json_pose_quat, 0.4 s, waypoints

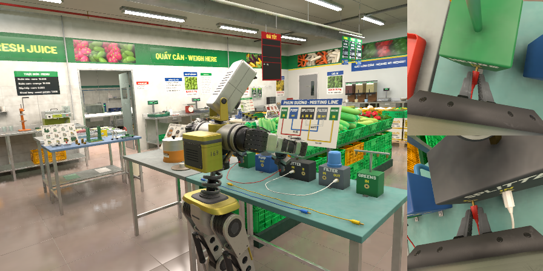R 599 65 58, 41 32 -85, 3 -94 -34, 14. L 591 416 58, 41 24 -88, 2 -97 -25, 14. Base. Camera -796 -972 552, 60 79 -15, 79 -61 -5
{"right": {"position": [0.599, 0.065, 0.058], "rotation": [0.171, -0.962, 0.023, -0.209], "gripper": 0.014}, "left": {"position": [0.591, 0.416, 0.058], "rotation": [0.128, -0.969, 0.016, -0.209], "gripper": 0.014}, "base": [0.000, 0.000, 0.000]}

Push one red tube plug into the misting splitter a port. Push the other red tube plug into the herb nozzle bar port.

{"right": {"position": [0.620, 0.065, 0.059], "rotation": [0.170, -0.962, 0.024, -0.211], "gripper": 0.000}, "left": {"position": [0.614, 0.417, 0.057], "rotation": [0.129, -0.969, 0.016, -0.211], "gripper": 0.000}}
